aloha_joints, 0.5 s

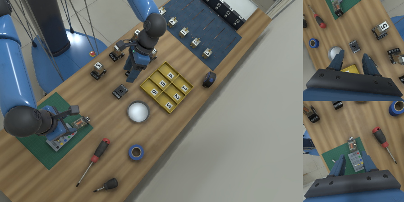R joints 25 20 73 18 -96 80, 531 -349 120, 8 30 -95, 97 -24 0, 50. L joints -21 22 70 23 -81 68, 545 -54 129, 4 -43 -90, -75 58 -31, 56. Torso joints 816. Camera 727 -365 847, -5 37 -93, 73 65 22
[-0.362, 0.383, 1.219, 0.408, -1.413, 1.195, 0.60, 0.432, 0.348, 1.278, 0.312, -1.678, 1.401, 0.53, 0.816]

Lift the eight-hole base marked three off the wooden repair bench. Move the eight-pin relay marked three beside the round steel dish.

[-0.363, 0.398, 1.104, 0.471, -1.282, 1.852, 0.60, 0.432, 0.349, 1.275, 0.312, -1.677, 1.401, 0.53, 0.816]
